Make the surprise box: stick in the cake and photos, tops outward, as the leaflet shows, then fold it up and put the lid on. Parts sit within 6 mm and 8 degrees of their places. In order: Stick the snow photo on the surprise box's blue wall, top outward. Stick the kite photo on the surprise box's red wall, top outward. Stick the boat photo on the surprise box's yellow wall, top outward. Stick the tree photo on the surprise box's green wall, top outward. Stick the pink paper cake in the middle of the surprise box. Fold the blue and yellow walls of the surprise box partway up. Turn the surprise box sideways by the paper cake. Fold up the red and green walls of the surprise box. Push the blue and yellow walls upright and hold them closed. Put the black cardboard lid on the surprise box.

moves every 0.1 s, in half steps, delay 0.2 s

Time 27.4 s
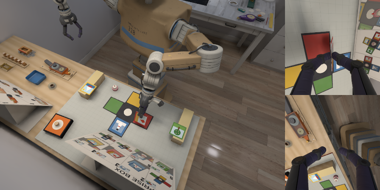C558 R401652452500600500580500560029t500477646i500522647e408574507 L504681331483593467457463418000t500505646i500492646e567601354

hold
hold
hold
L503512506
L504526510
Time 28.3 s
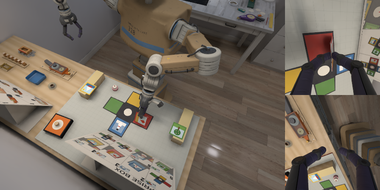C558 R401652452500600500580500560029t500477646i500522647e408574507 L505688333483593467457463418000t500505646i500492646e567605353

L507516515503500497500
L507514515506500497500i500508496
L507516515507500496500
L507516515510500496500
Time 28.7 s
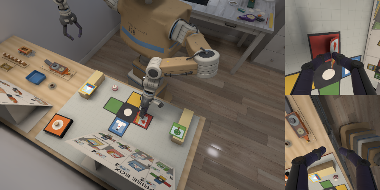C558 R401652452500600500580500560029t500477646i500522647e408574507 L506692336484594469456465417000t500505646i500492646e566607353

L507518515513500493500
L506518511515500493500t500496498i500506497
L504514507520500491500t500499499i500502499
L503510503522500488500t500501500i500499500
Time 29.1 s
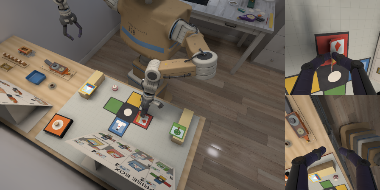C558 R401652452500600500580500560029t500477646i500522647e408574507 L508696339488596476455473415000t500505645i500492646e565608352

L501510501525500485500t500503500i500497500
L501508501528500485500t500505500i500495500
L501504501525500488500t500510501i500494500
L500502503520500491500t500512501i500492500
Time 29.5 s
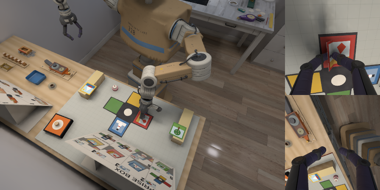C558 R401652452500600500580500560029t500477646i500522647e408574507 L508699339497600492454492412001t500506645i500489646e561610352

L501502504511500494500t500514502i500490500
L503502508507500496500t500518503i500487501
L504500510t500519504i500486501
L507500510t500522505i500482501
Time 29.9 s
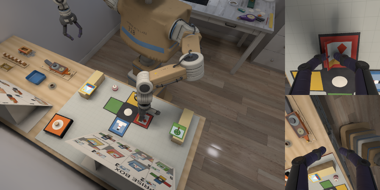C558 R401652452500600500580500560029t500477646i500522647e408574507 L508700340503600505454506412010t500512642i500485646e554611353

L507500510t500522505i500482501
L507500510t500524504i500480500
L507502510t500523504i500481499
L507502510t500524503i500480499
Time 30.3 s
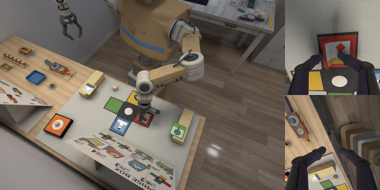C558 R401652452500600500580500560029t500477646i500522647e408574507 L509699341503600505454506412029t500523643i500477646e555611353

L509502511t500522503i500479499
L509502511t500522502i500483500
L506506506t500515502i500504501
L504504504t500510501i500510501
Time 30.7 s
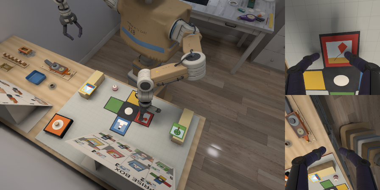C558 R401652452500600500580500560029t500477646i500522647e408574507 L510699343503600505454506412065t500540646i500458645e556610353

L506490503504500499500t500505502i500510501e493486504
L503478500t500502500i500504500e487478507
L493478499500500500500t500492499i500511500e485480507
L486488497493500502500t500490499i500505500e486496503
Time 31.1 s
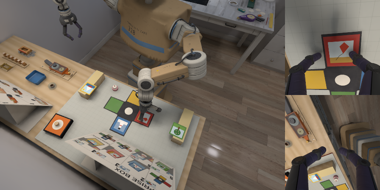C558 R401652452500600500580500560029t500477646i500522647e408574507 L510698343504600506454507412064t500548647i500467647e556609353

L482498493490500504500t500489499i500505500e490500502
L482506493490500504500t500488500i500504500
L489516495493500504500t500488500
L497522500t500498500i500502500
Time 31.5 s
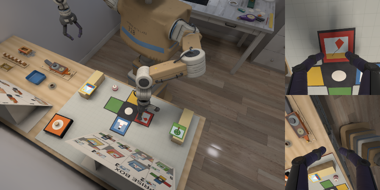C558 R401652452500600500580500560029t500477646i500522647e408574507 L506697341501600501454502411043t500534646i500474646e554607354

L504516501t500497499i500508498
Lt500495500i500501500
L504494499t500496500i500503500
L510486493t500493499i500506499
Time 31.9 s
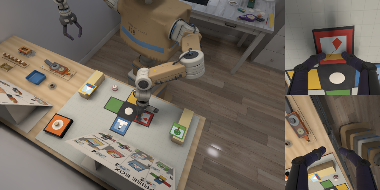C558 R401652452500600500580500560029t500477646i500522647e408574507 L505699341500600500454500411032t500528646i500479646e554609353

L517486477t500493498i500509497
L524492467t500499501i500497501
L519506474t500502501i500493502
L510514490
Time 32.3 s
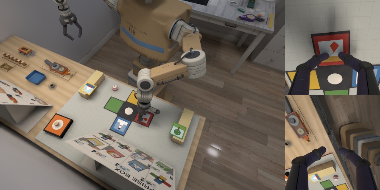C558 R401652452500600500580500560029t500477646i500522647e409574507 L508698336500600500454500411020t500521645i500484644e556608353

hold
L500502503
L501498501
Li500497501
hold
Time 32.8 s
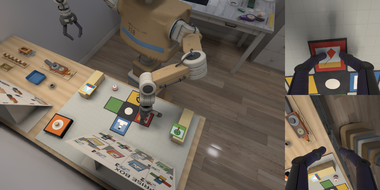C558 R401652452500600500580500560029t500477646i500522647e409574507 L509699335500600500454500411028t500523646i500479646e556609353

Li500497501
hold
L501494504
L500488506
L497480509
L496472510i500501500
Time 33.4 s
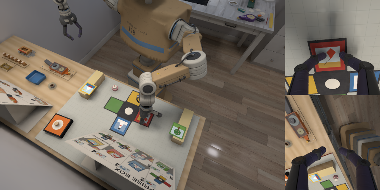C558 R401652452500600500580500560029t500477646i500522647e409574507 L509699335500600500454500411030t500523646i500476647e557609353

L495470511
L496474510
L499484507
L501492504
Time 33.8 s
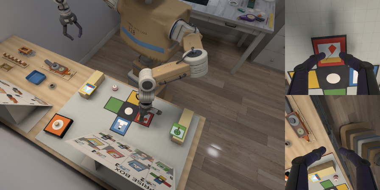C558 R401652452500600500580500560029t500477646i500522647e409574507 L508694337500600500454500411030t500523646i500477647e557606354

hold
hold
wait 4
L503454503t500499500i500504499e497468511
L500416503t500495499i500509498e496444521
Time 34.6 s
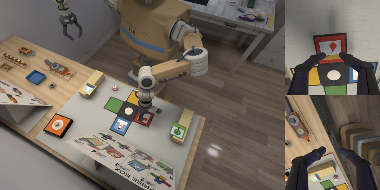C558 R401652452500600500580500560029t500477646i500522647e409574507 L508693337500600500454500411030t500523646i500477647e557605354

L487424510501492504500t500499500i500501500e495456517
L469460517506478508500
L445480528512460517500i500496501
L421486538517446522500
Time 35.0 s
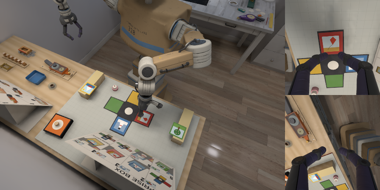C558 R401652452500600500580500561029t500477646i500522647e408574507 L505680339497600501460500408024t500521646i500480646e557597357

L400486548526432525500
L383488557533422529500
L376490561541416529500
L371492564549414528500
